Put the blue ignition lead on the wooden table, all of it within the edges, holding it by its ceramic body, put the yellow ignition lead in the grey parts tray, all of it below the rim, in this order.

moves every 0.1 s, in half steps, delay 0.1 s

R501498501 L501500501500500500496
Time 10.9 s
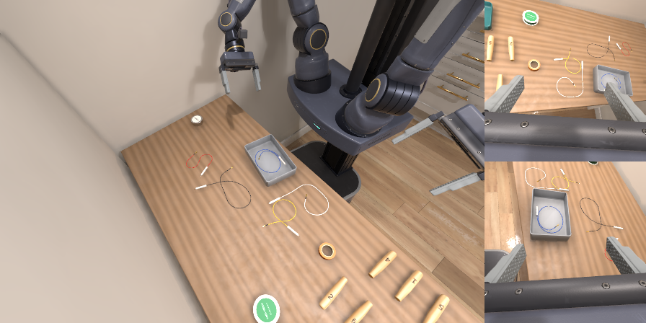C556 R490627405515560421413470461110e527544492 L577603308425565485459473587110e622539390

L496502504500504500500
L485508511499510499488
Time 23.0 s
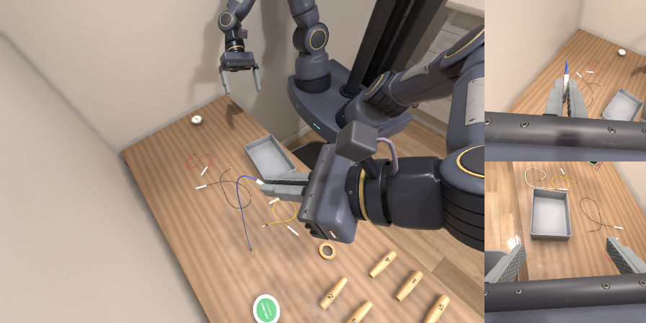C556 R490627405515560421413470461110e528544492 L500576287425555537544500590006e590557328

L448572529499494499500
L445580532
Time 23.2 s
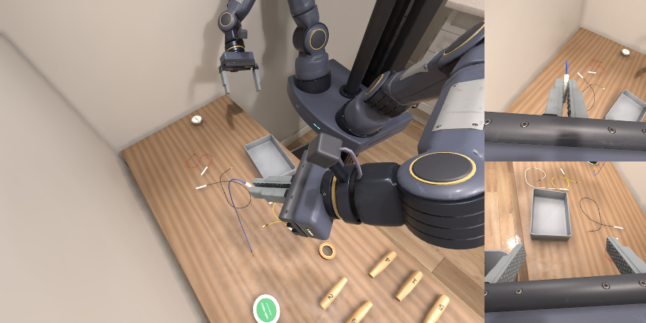C556 R489627405515560421413470461110e528544492 L494584290425555536543500590006e590556329

L446582533499496499500
L451580532
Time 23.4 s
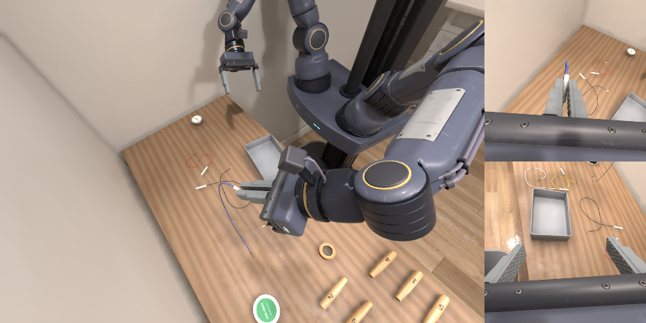C556 R489627405515560421413470461110e528544492 L488593293424555535542500591006e588556329

L454582532499496499500
L454588527499492499500
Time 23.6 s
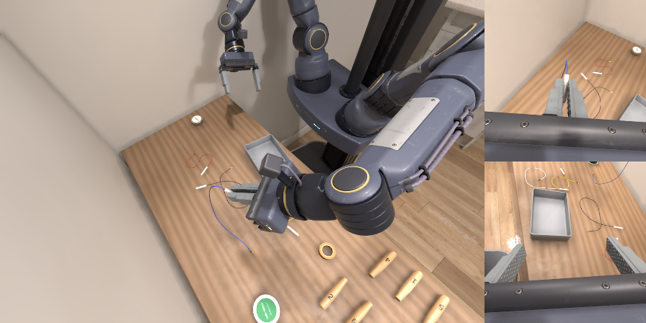C556 R489627405515560421413470461110e528544492 L483602296424556534541500591006e586557328

L457586518499488499500
L463590501499480499500
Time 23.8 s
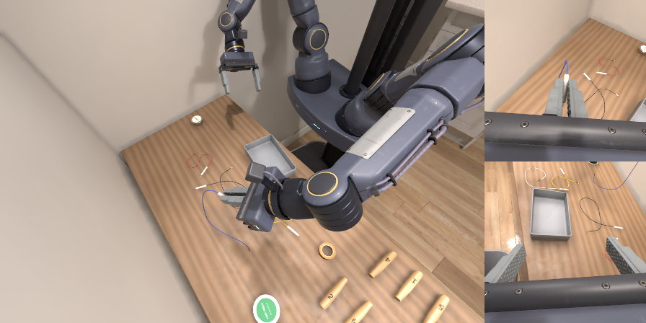C556 R489627405515560421413470461110e528544492 L478611299424557531538500593006e584559328

L468592486499470499500
L476594474499464499500
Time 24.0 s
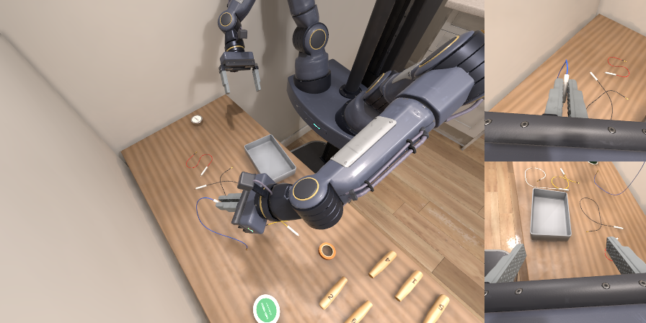C556 R489627405515560421413470461110e528544492 L475619299422557527533500594006e581560326

L481594468499462499500
L491598467500460497500
